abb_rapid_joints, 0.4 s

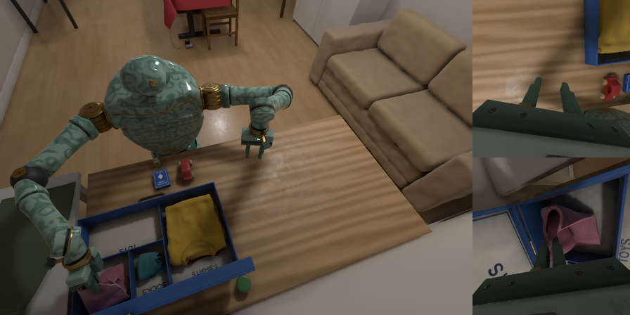R joints 112 44 -89 79 -131 81 105, 747 -296 860, 52 -1 -86, -86 -1 -52, 7. L joints 126 70 -74 116 156 -135 81, 479 324 980, 15 -8 -99, -34 -94 2, 38. Torso joints 134. Base. Camera 894 94 1677, -51 19 -84, 30 95 4
T_ROB_R: MoveAbsJ [112.5,43.7,-88.7,78.9,-131.0,81.0,105.1], vmax, fine, tool0;
T_ROB_R: g_MoveTo 7.0;
T_ROB_L: MoveAbsJ [126.0,70.0,-73.6,116.4,156.4,-134.7,80.8], vmax, fine, tool0;
T_ROB_L: g_MoveTo 38.3;
Set_torso [134.0];
Set_base [0.0,0.0,0.0];

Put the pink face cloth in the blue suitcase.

T_ROB_R: MoveAbsJ [110.2,48.3,-88.6,87.7,-133.9,79.7,110.6], vmax, fine, tool0;
T_ROB_R: g_MoveTo 4.3;
Set_base [0.1,-0.3,0.0];
